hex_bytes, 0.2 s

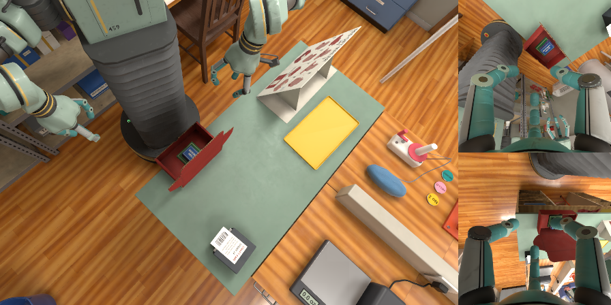R -335 698 274, 16 99 6, 92 -17 35, 60, tips 0 -38 146, 33 19 147, -33 19 146. L 66 658 418, -23 97 -12, 52 2 -86, 59, tips 0 38 147, 33 -19 147, -32 -19 146. Base. Camera 1919, 9 95 29, 100 -10 0

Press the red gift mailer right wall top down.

7F57E88037F88038019338008008008008008008008008007E78068068028097FF9458008008008008008008008008008345B5969
